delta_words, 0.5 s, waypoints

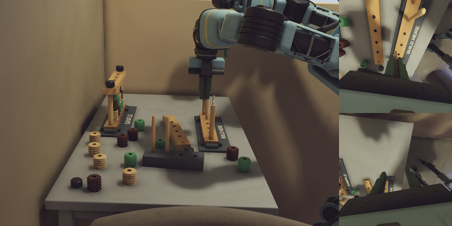R 207 282 1633, -1 100 0, 95 1 30, 50. L 123 357 1282, 0 100 -1, 100 0 -1, 9. Base. Camera 504, 1 31 95, 100 -3 0

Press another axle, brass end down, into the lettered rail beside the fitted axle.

R right 0 L right 22 down 19 away 61 tipaway 1 close 9 B500500500
